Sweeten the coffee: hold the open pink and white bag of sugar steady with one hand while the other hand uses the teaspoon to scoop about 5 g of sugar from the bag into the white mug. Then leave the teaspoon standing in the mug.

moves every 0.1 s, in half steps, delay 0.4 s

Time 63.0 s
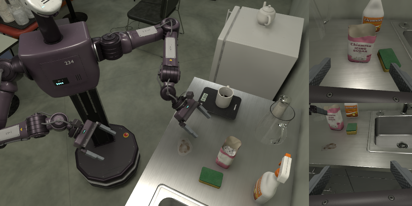C552 R446706351584547474471500404110e318706364 L546711374569553451442500419110e513660486

done
